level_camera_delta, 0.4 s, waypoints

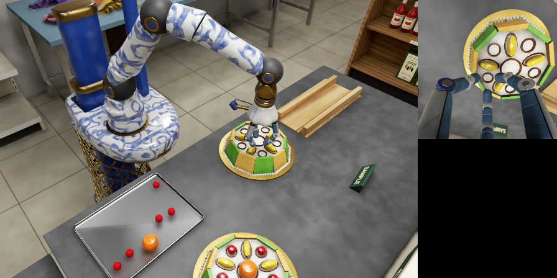R 165 711 747, 0 100 0, 75 1 66, 31, tips 0 -24 146, 21 12 147, -20 12 146. Base. Camera 1675, 1 69 73, 100 -1 0

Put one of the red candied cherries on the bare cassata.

R357499453500500501499t500500500i500500500m500500500 B500500500
